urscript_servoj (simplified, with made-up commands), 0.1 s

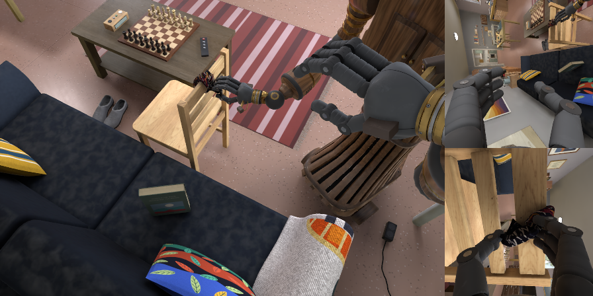R joints -18 10 94 -87 -52 105, 459 -480 707, 63 -77 -7, 5 -6 100, 50, tips 0 -35 145, 23 32 146, 0 33 146, -23 33 146. L joints 79 5 78 76 -110 -25, 630 72 1346, 16 -89 -43, -8 42 -90, 55, tips 0 37 145, 23 -35 147, 0 -36 147, -23 -35 147. Torso joints 673. Camera 909 252 1688, -27 -43 -86, -83 55 -2
right: servoj([-0.3202, 0.1738, 1.6356, -1.5122, -0.9015, 1.8413])
right: rq_move(153)
right: set_thumb([0.000, -0.035, 0.145])
right: set_index([0.023, 0.032, 0.146])
right: set_middle([0.000, 0.033, 0.146])
right: set_ring([-0.023, 0.033, 0.146])
left: servoj([1.3725, 0.0920, 1.3547, 1.3198, -1.9229, -0.4385])
left: rq_move(144)
left: set_thumb([0.000, 0.037, 0.145])
left: set_index([0.023, -0.035, 0.147])
left: set_middle([0.000, -0.036, 0.147])
left: set_ring([-0.023, -0.035, 0.147])
set_torso([0.673])

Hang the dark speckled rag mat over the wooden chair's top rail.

right: servoj([-0.3378, 0.1512, 1.6515, -1.5375, -0.9000, 1.8427])
right: set_thumb([0.000, -0.035, 0.144])
right: set_index([0.023, 0.033, 0.146])
right: set_middle([0.000, 0.034, 0.146])
right: set_ring([-0.023, 0.034, 0.146])
left: servoj([1.3730, 0.0936, 1.3509, 1.3183, -1.9216, -0.4408])
left: rq_move(142)
left: set_thumb([0.000, 0.038, 0.145])
left: set_middle([0.000, -0.035, 0.147])
left: set_ring([-0.023, -0.036, 0.147])
